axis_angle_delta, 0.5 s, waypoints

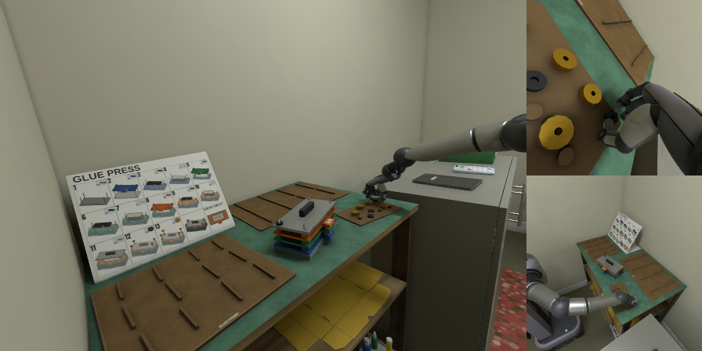R 583 -429 11, 0 0 -100, 100 0 0, 8, tips 15 24 90, 15 53 91, 5 36 59, -8 34 53. Base. Camera 155 427 366, 77 -59 -24, -62 -78 -10

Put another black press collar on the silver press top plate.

position: 3.3 10.2 4.8; rotation: -0.12 -0.98 -0.18 0.1; gripper: 0.0; thumb: 0.0 0.3 -0.1; index: 0.0 -0.3 -0.1; middle: 0.0 0.0 -0.5; ring: 0.0 0.1 -0.4
base: 0.0 0.0 0.0
